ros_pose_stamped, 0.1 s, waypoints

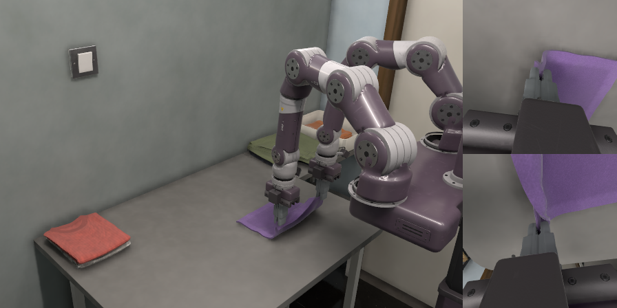R 387 -115 856, -1 0 -100, 100 -1 -1, 4. L 390 102 855, 1 0 -100, 100 -1 1, 4. Base. Camera -354 1119 1667, 62 -66 -43, -72 -69 2
right_pose: {position: {x: 0.3870, y: -0.1152, z: 0.8561}, orientation: {x: -0.709, y: -0.705, z: 0.001, w: 0.005}}
right_gripper: {position: 0.0044}
left_pose: {position: {x: 0.3903, y: 0.1019, z: 0.8546}, orientation: {x: 0.709, y: 0.705, z: 0.001, w: 0.004}}
left_gripper: {position: 0.0042}
base: {forward: 0.0000, left: 0.0000, turn_left: 0.000}

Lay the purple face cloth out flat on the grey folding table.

right_pose: {position: {x: 0.3587, y: -0.1146, z: 0.8361}, orientation: {x: -0.718, y: -0.696, z: -0.001, w: 0.003}}
right_gripper: {position: 0.0061}
left_pose: {position: {x: 0.3620, y: 0.1025, z: 0.8346}, orientation: {x: 0.714, y: 0.700, z: 0.000, w: 0.003}}
left_gripper: {position: 0.0000}
base: {forward: 0.0000, left: 0.0002, turn_left: 0.000}
